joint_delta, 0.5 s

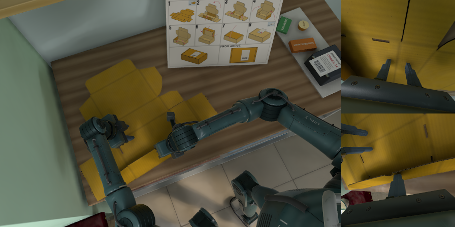R joints 69 1 -77 83 58 -87 -90, 466 107 881, 22 18 -96, -19 -96 -22, 0. L joints 69 19 -58 38 83 -87 -89, 610 173 838, -8 -41 -91, 98 -20 1, 39. Torso joints 367. Base. Camera 308 215 1793, 26 -21 -94, -63 -78 0

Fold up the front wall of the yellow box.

R537554548415581477357500 L489498496493497507494501 T499
